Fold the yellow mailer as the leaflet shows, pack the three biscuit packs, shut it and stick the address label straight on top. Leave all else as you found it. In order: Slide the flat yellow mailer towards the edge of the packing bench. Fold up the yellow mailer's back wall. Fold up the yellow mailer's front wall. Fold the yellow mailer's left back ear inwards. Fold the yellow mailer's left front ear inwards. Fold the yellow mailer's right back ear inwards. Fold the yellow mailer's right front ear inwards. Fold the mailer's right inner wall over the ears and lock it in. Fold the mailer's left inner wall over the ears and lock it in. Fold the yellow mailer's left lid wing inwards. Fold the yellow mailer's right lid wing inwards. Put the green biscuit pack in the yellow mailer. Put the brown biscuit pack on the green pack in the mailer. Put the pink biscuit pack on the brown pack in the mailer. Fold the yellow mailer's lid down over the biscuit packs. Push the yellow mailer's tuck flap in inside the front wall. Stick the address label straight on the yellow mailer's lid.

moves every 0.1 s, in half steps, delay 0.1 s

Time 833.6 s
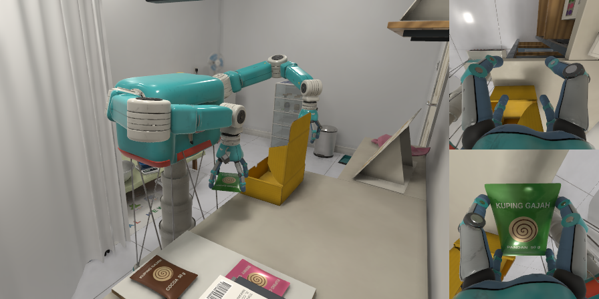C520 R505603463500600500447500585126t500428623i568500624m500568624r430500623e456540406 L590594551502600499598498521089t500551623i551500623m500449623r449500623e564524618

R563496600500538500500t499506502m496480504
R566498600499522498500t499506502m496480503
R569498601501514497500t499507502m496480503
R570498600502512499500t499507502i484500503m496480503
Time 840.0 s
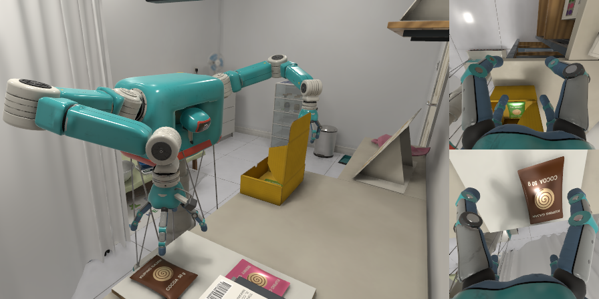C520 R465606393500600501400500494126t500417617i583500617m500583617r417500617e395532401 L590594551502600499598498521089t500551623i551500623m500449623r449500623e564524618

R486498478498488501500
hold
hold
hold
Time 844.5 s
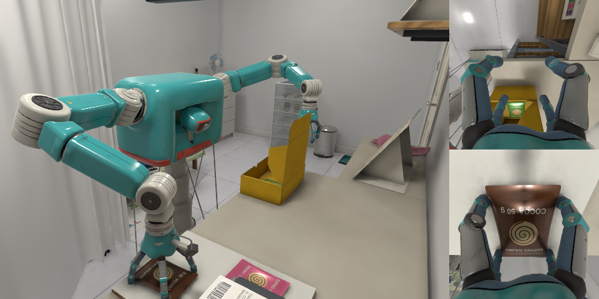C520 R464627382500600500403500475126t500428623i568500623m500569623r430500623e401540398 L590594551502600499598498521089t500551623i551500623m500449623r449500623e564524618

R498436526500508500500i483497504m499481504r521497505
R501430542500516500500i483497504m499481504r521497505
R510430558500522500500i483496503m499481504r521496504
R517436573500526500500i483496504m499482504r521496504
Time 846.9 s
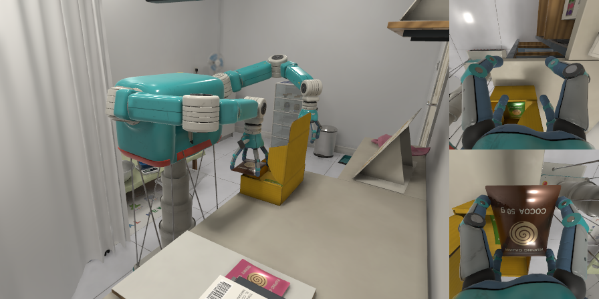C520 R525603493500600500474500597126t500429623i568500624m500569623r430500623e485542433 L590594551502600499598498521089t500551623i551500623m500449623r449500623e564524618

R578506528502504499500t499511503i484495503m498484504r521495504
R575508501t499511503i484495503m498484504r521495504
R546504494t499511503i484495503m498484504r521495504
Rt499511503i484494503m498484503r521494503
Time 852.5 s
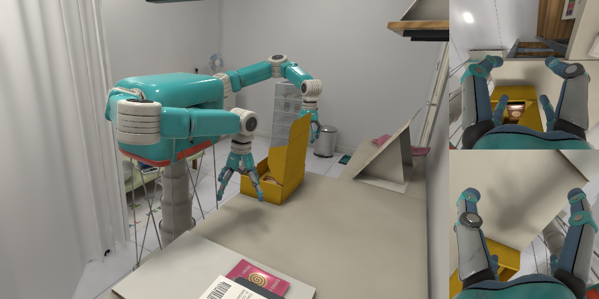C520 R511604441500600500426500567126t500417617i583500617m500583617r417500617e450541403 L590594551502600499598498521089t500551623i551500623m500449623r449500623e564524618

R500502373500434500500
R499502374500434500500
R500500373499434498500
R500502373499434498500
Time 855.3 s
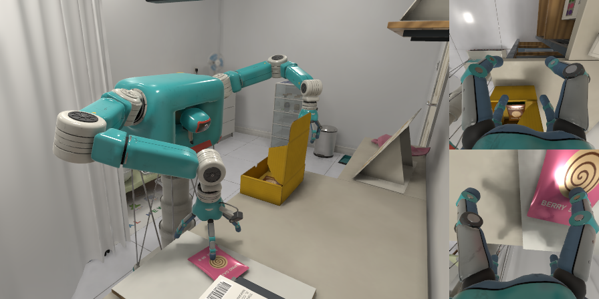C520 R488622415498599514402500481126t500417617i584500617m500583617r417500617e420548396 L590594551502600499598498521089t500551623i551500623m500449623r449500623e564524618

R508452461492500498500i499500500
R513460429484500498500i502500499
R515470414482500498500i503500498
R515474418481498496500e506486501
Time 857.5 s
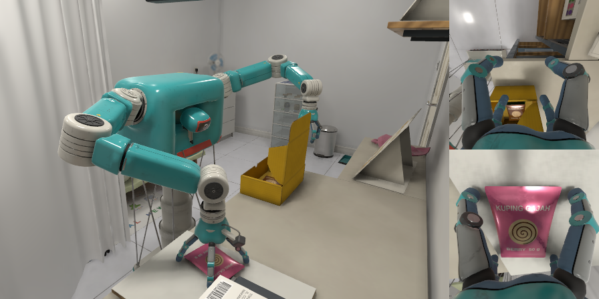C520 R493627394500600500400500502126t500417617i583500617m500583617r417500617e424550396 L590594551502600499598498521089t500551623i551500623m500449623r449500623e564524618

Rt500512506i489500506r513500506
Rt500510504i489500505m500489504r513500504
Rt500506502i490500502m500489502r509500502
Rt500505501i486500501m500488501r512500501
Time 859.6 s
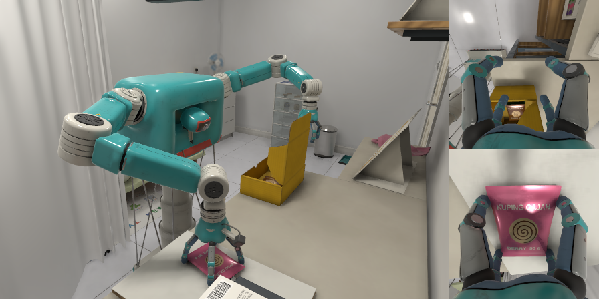C520 R493627394500600499400500501126t500429623i569500624m500569623r430500623e424549396 L590594551502600499598498521089t500551623i551500623m500449623r449500623e564524618

R496452512502502499500i484498504m498481504r522498504
R497434528500508500500i484497504m498481504r522497504
R502428547500516500500t499508502i484497503m498481504r522497504
R507430562500524500500t499508502i484497503m498481504r522497504
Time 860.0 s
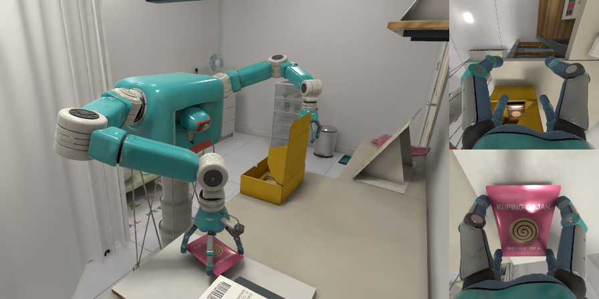C520 R492619397500600500400500504126t500429623i569500624m500569623r430500623e422545396 L590594551502600499598498521089t500551623i551500623m500449623r449500623e564524618

R512436576500530500500t499508502i484497503m497481504r522497504
R519452595500540500500t499508503i484497504m497481504r522497504
R525472611500550500500t499508503i485497504m497481504r522497504e549488506
R528488616501556502500t499509503i485497504m497481504r522497504
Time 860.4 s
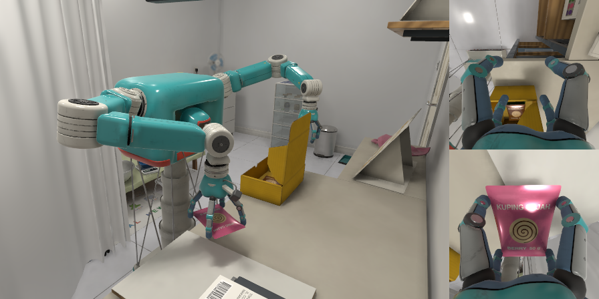C520 R495606413501600499404501526126t500429623i569500624m500569623r430500623e425541397 L590594551502600499598498521089t500551623i551500623m500449623r449500623e564524618

R529492620501560502500t499509502i485497503m497481504r522497504
R529492620500560500500t499509502i485497503m497481504r522497504
R530492622502558499500t499509502i485497503m497481504r522497504
R530492619502558499500t499509503i485497504m497481504r522497504
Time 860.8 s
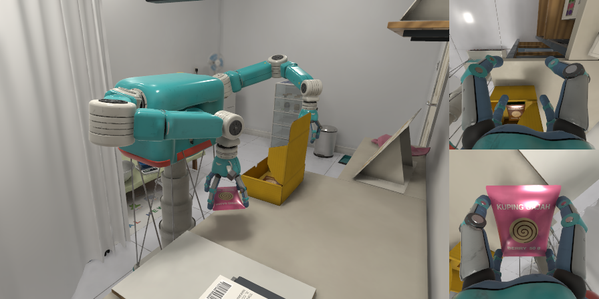C520 R501604439500600499423500564126t500429623i569500624m500569623r430500623e441541400 L590594551502600499598498521089t500551623i551500623m500449623r449500623e564524618

R530492619500558500500t499509503i485497504m497482504r522497504
R535492618500552500500t499509503i485497504m497482504r522497504e598498555
R541494614500546500500t499509502i485497503m497482504r522497504
R553496609500534500500t499509502i485496503m497482504r522497504
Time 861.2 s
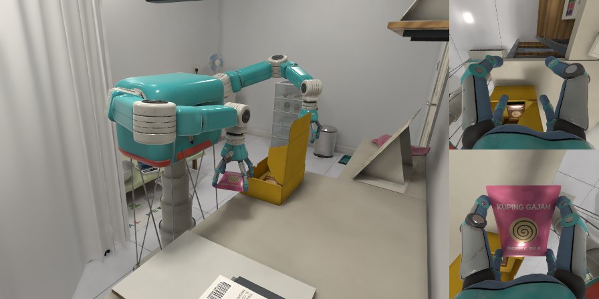C520 R508603464500600500454500589126t500429623i569500624m500569623r431500623e461542409 L590594551502600499598498521089t500551623i551500623m500449623r449500623e564524618

R562500605502520499500t499509502i486496503m497482504r522496504
R567498602502514499500t499509503i486496503m497482504r522496504
R568498599500512500500t499509503i486496503m497482504r522496504
R570500585500510500500t499509503i486496503m497482504r522496504
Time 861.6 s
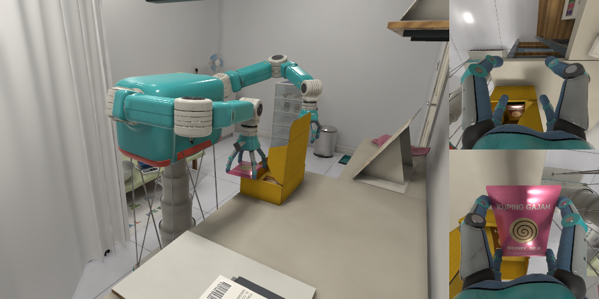C520 R521603487500600500472500596126t500429623i569500624m500569623r431500623e480543427 L590594551502600499598498521089t500551623i551500623m500449623r449500623e564524618

R573504564502508499500t499510502i486496503m496482504r522496504
R579506529t499510502i486496503m496482504r522496504
R577508500501502497500t499510502i486496503m496482504r522496504
R548504493t499509503i486496503m496482504r522496504
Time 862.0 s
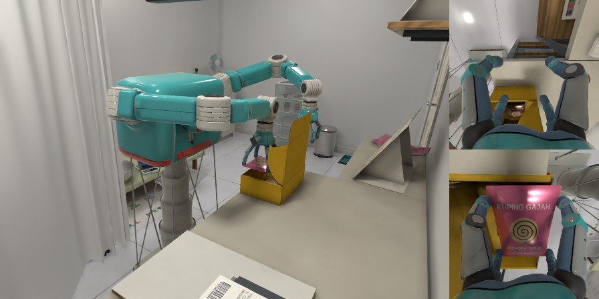C520 R537604501499600500478500597126t500430623i569500624m500569623r431500623e491544445 L590594551502600499598498521089t500551623i551500623m500449623r449500623e564524618

R517500496t499510503i486496503m496482504r522496504
Rt499510503i487496503m496482504r522496504
Rt499510503i487496503m496482504r522496504
R497500499t499510503i487496503m496482504r522496504
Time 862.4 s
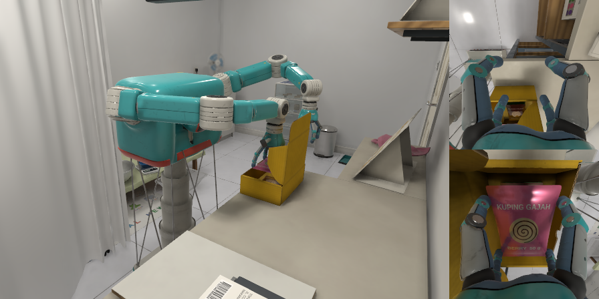C520 R544605500500600500478500598126t500430623i569500624m500569623r431500623e492545449 L590594551502600499598498521089t500551623i551500623m500449623r449500623e564524618

R501520497t499510503i487496503m496483504r522496504
R503542498t499510503i487496504m496483504r522496504
R502556499t499510503i487496504m496483504r522496504
R502556499t499510502i487496503m496483504r522496504
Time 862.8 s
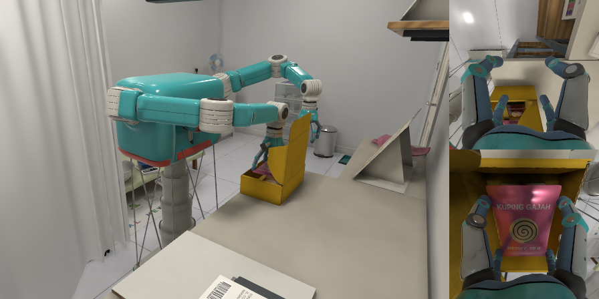C520 R544610499500600500478500598126t500430624i569500624m500569623r431500623e492548449 L590594551502600499598498521089t500551623i551500623m500449623r449500623e564524618

R500546500t499510503i487496503m496483504r522496504
R498530501t499510503i487496503m496483504r522496504
R498514501t499510503i487496503m496483504r522496504
Rt499510503i487496503m496483504r522496504
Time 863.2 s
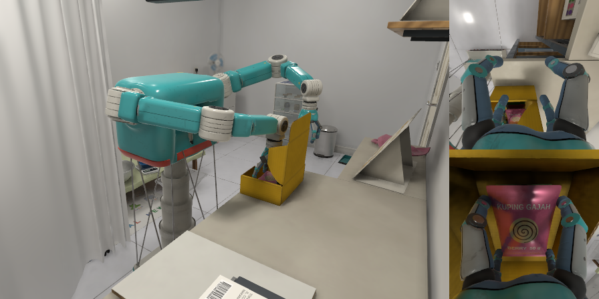C520 R544621499500600500478500598126t500430624i569500624m500569623r431500623e492554450 L590594551502600499598498521089t500551623i551500623m500449623r449500623e564524618

Rt499510503i487496503m496483504r522496504
Rt499510503i488496503m496483504r522496504
Rt499508502i491497502m497487503r517497503
Rt500503501i497499501m499496501r506499502
Rt500499500i501500500m500501500r499500500
Rt500498499i502500500m500502500r498500500
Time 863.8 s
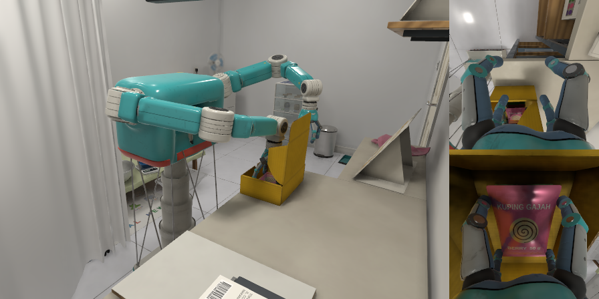C520 R544621499500600500478500598126t500429624i570500623m500570623r430500623e492554450 L590594551502600499598498521089t500551623i551500623m500449623r449500623e564524618

Rt500497499i503500499m500503500r497500500
Rt500496498i504500498m500504499r496500499
Rt500490494i511500494m500511494r489500494
hold
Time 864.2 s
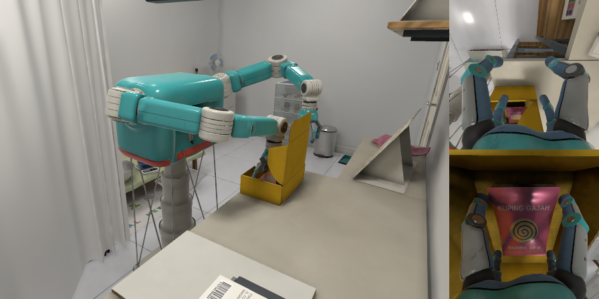C520 R544621499500600500478500598126t500425622i574500622m500574622r426500622e492554450 L590594551502600499598498521089t500551623i551500623m500449623r449500623e564524618

hold
Rm500503498r497500498
hold
hold
hold
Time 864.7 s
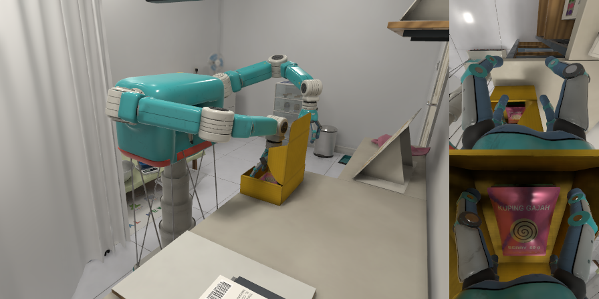C520 R544621499500600500478500598126t500417617i582500617m500583617r417500617e492554450 L590594551502600499598498521089t500551623i551500623m500449623r449500623e564524618

hold
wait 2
R495458503 L525482465t500509500i509500500m500491500r491500500
R486420504 L552466430501500502500t500518500i517500500m500483500r483500500
R459416508 L561458414t500522498i524500497m500476497r476500497
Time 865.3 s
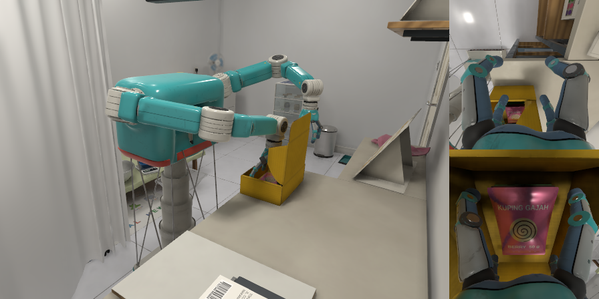C520 R544618499500600500478500598126t500417617i583500617m500583617r417500617e492553449 L592593549502600499598498521092t500553623i553500624m500447624r447500624e565524615

R426436511498498501500 L559460415501498502500t500524493i527500491m500474491r474500491
R404456489498484501500 L556460418t500526486i528500486m500472486r473500486
R400470458500470500500 L548462416500500500500t500522485i522500486m500478486r478500486
R406482437496458501500 L518468411493502500500
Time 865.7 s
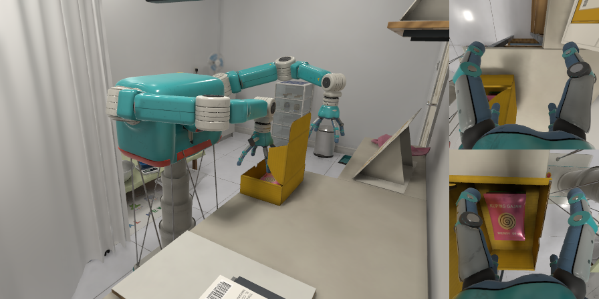C520 R531604500500600499473501596126t500417617i583500617m500583617r417500617e489543440 L606584531500600500598500522126t500582617i582500617m500418617r418500617e570525593

R416488433490446499500 L486476409484502498500r493500495
R430492441478434495500 L462482410479502497500i503500498m500497498
R445496445467424490500 L448484407476502497500
R456498448461422488500 L444488408479502497500
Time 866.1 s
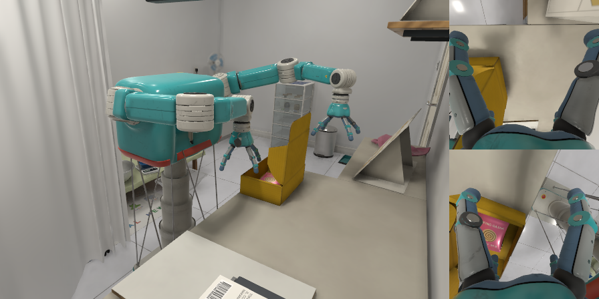C520 R513602486504600492439509579126t500417617i583500617m500583617r417500617e479539425 L605579510500600491598502520126t500596607i594500609m500406609r404500608e569526579

R463502450462422486500 L444490408483502499500e489494457
R484518465472428490500 L438492409490502499500
R510532482481440493500 L433494412
R514524493489466495500 L431498414
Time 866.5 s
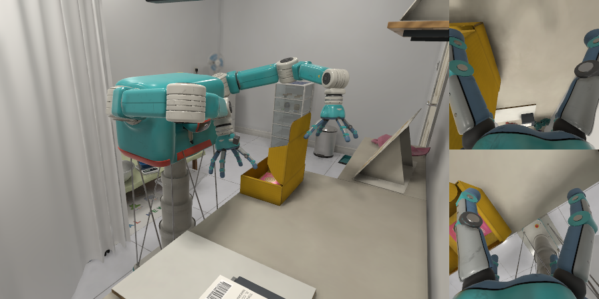C520 R507603475524594475409531529126t500417617i583500617m500583617r417500617e474534421 L593578490501598479598503518126t500596606i597500608m500403608r404500608e567525569

R507506500496488498500 L437498419
L457496449
hold
R499498503
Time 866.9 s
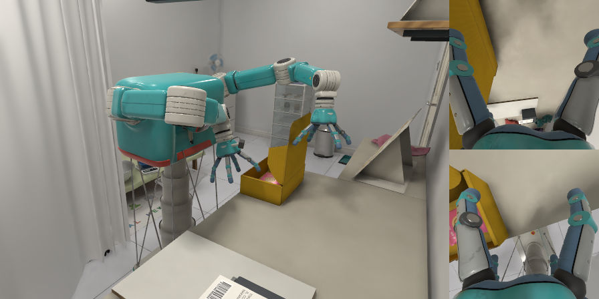C520 R509607474530592475407533512126t500417617i583500617m500583617r417500617e474536421 L580578474501598479598503518126t500596607i597500608m500403608r404500608e561525555

hold
hold
hold
R505506504500498500500 L493498504
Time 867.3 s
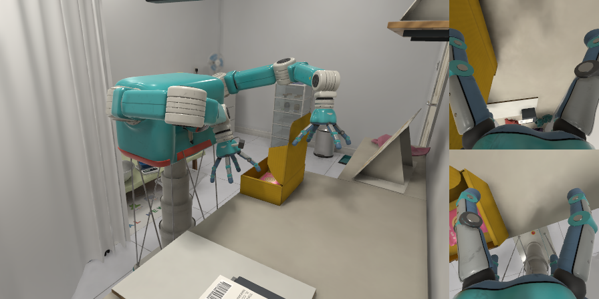C520 R509607474529592474407533513126t500417617i583500617m500583617r417500617e474536421 L580578474501598479598503518126t500596607i597500608m500403608r404500608e561525555

R512516507 L488498508
R515520505500496500500 L485496510
R516518502 L483498511500502500500
R509510499 L477508513503502505500
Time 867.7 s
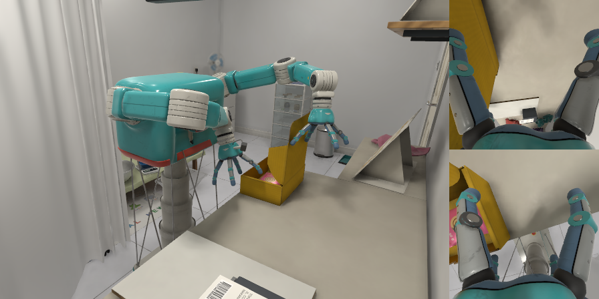C520 R511610475530592475406533511126t500417617i583500617m500583617r417500617e476538422 L579578475501598478598503518126t500596607i597500608m500403608r404500608e562524557

L474520515505502508500
L470524517512504511500
R498498501500498500500 L469522518517504511500
R506498501500488500500 L476514514514502507500
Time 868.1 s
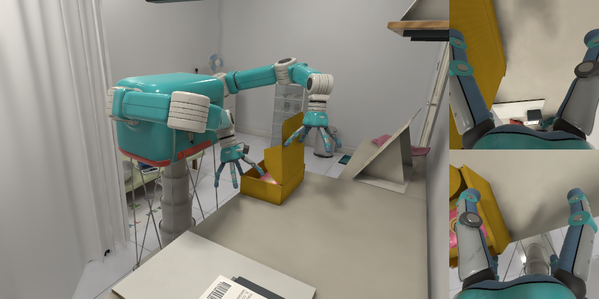C520 R513611475530592475406533510126t500417617i583500617m500583617r417500617e476539422 L574582478496598483598507517126t500596606i597500608m500404608r404500608e563526558

R513498498499478498500e493490493 L484508508509502506500
R518496498501474497500 L490506507505502504500
R516496499502476499500 L490506507507502503500
R510498501500486500500 L483514511512502507500
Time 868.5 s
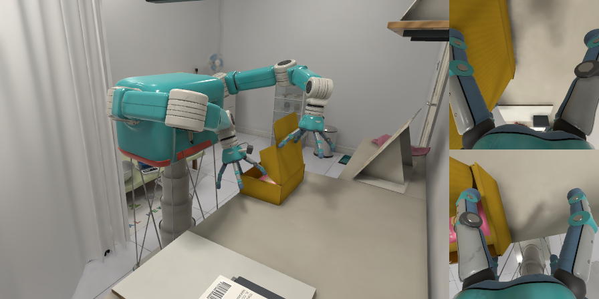C520 R515611475534592480406534498126t500417617i583500617m500583617r416500617e475538421 L570585480490599491598511516126t500596606i597500608m500403608r404500608e562527556

R503498501500494500500 L477522513517502511500
Rr501500501 L477526515519502511500
L478526514518502510500
Rr502500501 L478526514517502511500
